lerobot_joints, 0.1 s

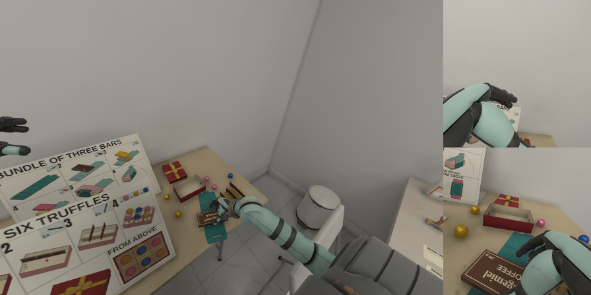R joints -4 33 -10 123 44 -66 71, 411 -231 34, 16 50 -85, 95 -30 1, 45, tips 12 -1 105, 13 77 106, 5 37 62. L joints 73 80 -31 135 82 -63 144, 438 97 489, 24 -89 -38, -97 -26 -2, 81, tips 13 10 103, 18 -89 104, 3 -89 105. Torso joints 272. Base. Camera 119 -49 616, 67 -47 -58, -54 -84 5
{"right_j1.pos": -4.2, "right_j2.pos": 33.4, "right_j3.pos": -9.5, "right_j4.pos": 123.0, "right_j5.pos": 43.7, "right_j6.pos": -66.0, "right_j7.pos": 71.4, "right_grip.pos": 56, "right_thumb_x.pos": 12.5, "right_thumb_y.pos": -1.3, "right_thumb_z.pos": 104.8, "right_index_x.pos": 13.1, "right_index_y.pos": 76.8, "right_index_z.pos": 105.6, "right_middle_x.pos": 5.4, "right_middle_y.pos": 36.6, "right_middle_z.pos": 62.1, "left_j1.pos": 73.3, "left_j2.pos": 79.6, "left_j3.pos": -30.7, "left_j4.pos": 134.7, "left_j5.pos": 82.2, "left_j6.pos": -63.4, "left_j7.pos": 144.3, "left_grip.pos": 100, "left_thumb_x.pos": 12.7, "left_thumb_y.pos": 10.3, "left_thumb_z.pos": 103.3, "left_index_x.pos": 17.8, "left_index_y.pos": -89.0, "left_index_z.pos": 104.3, "left_middle_x.pos": 3.4, "left_middle_y.pos": -89.5, "left_middle_z.pos": 105.3, "t1.pos": 271.7, "forward.pos": 0.0, "left.pos": 0.0, "turn_left.pos": 0.0}

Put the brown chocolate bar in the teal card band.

{"right_j1.pos": -4.4, "right_j2.pos": 34.4, "right_j3.pos": -8.4, "right_j4.pos": 128.0, "right_j5.pos": 45.8, "right_j6.pos": -71.3, "right_j7.pos": 75.0, "right_grip.pos": 57, "right_thumb_x.pos": 12.9, "right_thumb_y.pos": -1.5, "right_thumb_z.pos": 104.3, "right_index_x.pos": 13.1, "right_index_y.pos": 79.8, "right_index_z.pos": 105.5, "right_middle_x.pos": 5.4, "right_middle_y.pos": 36.6, "right_middle_z.pos": 62.9, "left_j1.pos": 73.3, "left_j2.pos": 79.6, "left_j3.pos": -30.7, "left_j4.pos": 134.8, "left_j5.pos": 82.2, "left_j6.pos": -63.4, "left_j7.pos": 144.3, "left_grip.pos": 100, "left_thumb_x.pos": 12.7, "left_thumb_y.pos": 10.2, "left_thumb_z.pos": 103.3, "left_index_x.pos": 17.8, "left_index_y.pos": -89.0, "left_index_z.pos": 104.3, "left_middle_x.pos": 3.4, "left_middle_y.pos": -89.4, "left_middle_z.pos": 105.3, "t1.pos": 271.8, "forward.pos": 0.0, "left.pos": -0.1, "turn_left.pos": 0.0}
